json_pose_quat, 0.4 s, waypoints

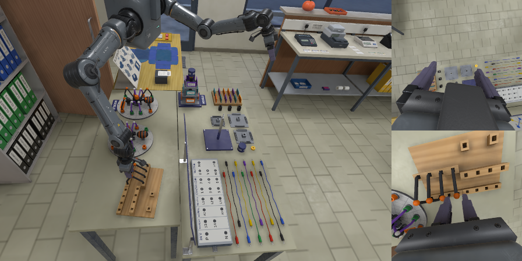R 179 -633 146, 0 0 -100, 18 -98 0, 28. L 775 92 591, 50 6 -87, 4 -100 -5, 94. Base. Camera 581 -1140 1133, -11 68 -73, 97 24 8
{"right": {"position": [0.179, -0.633, 0.146], "rotation": [0.001, 0.996, 0.088, 0.001], "gripper": 0.028}, "left": {"position": [0.775, 0.092, 0.591], "rotation": [0.031, -0.966, -0.011, -0.257], "gripper": 0.094}, "base": [0.000, 0.000, 0.000]}

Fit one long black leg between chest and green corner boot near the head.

{"right": {"position": [0.182, -0.634, 0.114], "rotation": [0.000, 0.996, 0.092, 0.000]}}
